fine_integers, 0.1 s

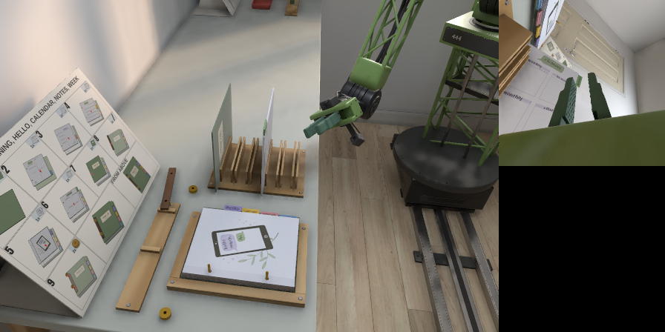R 1152 90 145, 97 20 10, -22 76 62, 22. Base. Camera 1727 563 659, -49 -59 -64, -77 64 1
115175,8998,14504,3501,14720,7045,2213,0,0,0

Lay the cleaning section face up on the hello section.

111669,4103,15512,772,15667,6708,2272,-3,-5,0
